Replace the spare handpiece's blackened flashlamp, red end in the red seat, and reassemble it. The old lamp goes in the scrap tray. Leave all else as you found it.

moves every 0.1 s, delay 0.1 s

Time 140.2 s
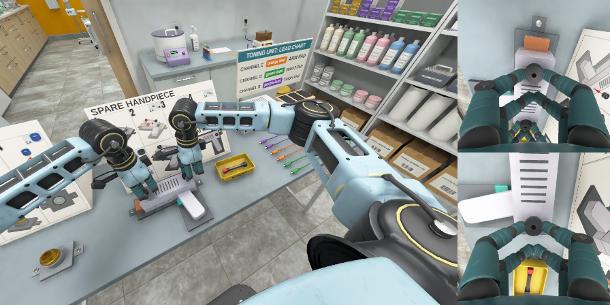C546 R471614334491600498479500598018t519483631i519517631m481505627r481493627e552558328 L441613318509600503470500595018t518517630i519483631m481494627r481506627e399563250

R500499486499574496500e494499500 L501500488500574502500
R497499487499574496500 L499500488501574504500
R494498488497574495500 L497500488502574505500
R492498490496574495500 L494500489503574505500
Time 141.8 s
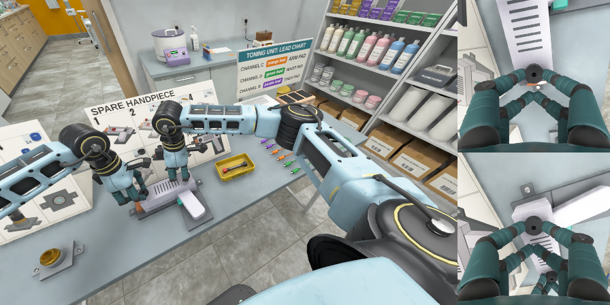C546 R462613334492600501492500400018t519483631i519517631m481505627r481493627e543560327 L432614317509600499502499400018t518517630i519483631m481494628r481506628e395560247

R501500506500547497500 L502499507501548502500
R501500503500528498500 L501499504501528502500
L501499501
hold
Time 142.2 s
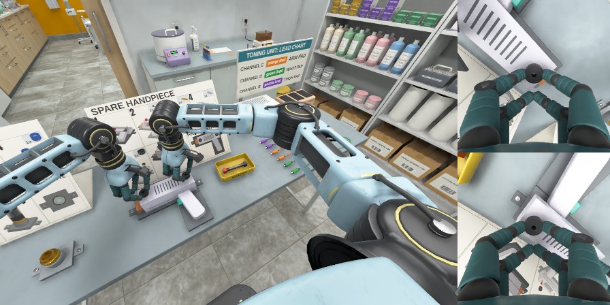C546 R462613335495600503460500408018t519483631i519517631m481505627r481493627e541559327 L432614319506600498469500405018t518517630i519483631m481494628r481506628e398559250

hold
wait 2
R500499499500499501500t500509497i500484494m500495498r500505498 L500500499500499500500t500491497i500515494m500507496r500494496
R500499498500496501500t500503499i500494498m500498499r500502499 L500500498500496500500t500497499i500505498m500502499r500498499
R500499497500487502500t500499500i500501500m500501500r500499500 L500500496500487499500t500501500i500499500m500499500r500501500
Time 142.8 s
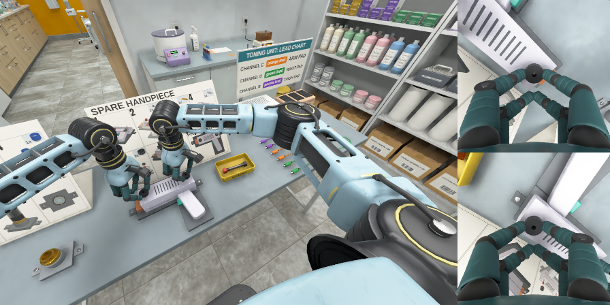C546 R462613335494600502461500408019t519482631i519518631m481506627r481493627e541559327 L432614319506600498471500404019t518518630i519483631m481494628r481506628e398559250

R500499495500475502500t500497500i500503500m500503500r500497500 L500500494500475498500t500503500i500497500m500497500r500503500
R500499493500457503500t500495500i500505500m500505500r500495500 L500500491500457498500t500505500i500495500m500495500r500505500
R501499490500441503500t500494500i500506500m500512502r500489502 L501500489500441498500t500507500i500494500m500488502r500512502
R503499489500431502500m500513503r500488503 L503499488500431498500t500504501i500495500m500487503r500513503
